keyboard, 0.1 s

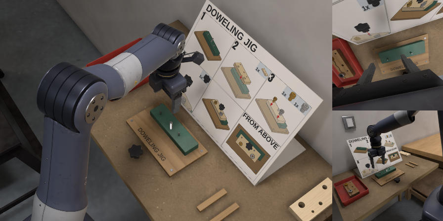R -2 951 710, -1 100 1, 58 2 -82, 76. Base. Camera 1055, 0 82 58, 100 0 0

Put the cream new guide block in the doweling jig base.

> d16 s24
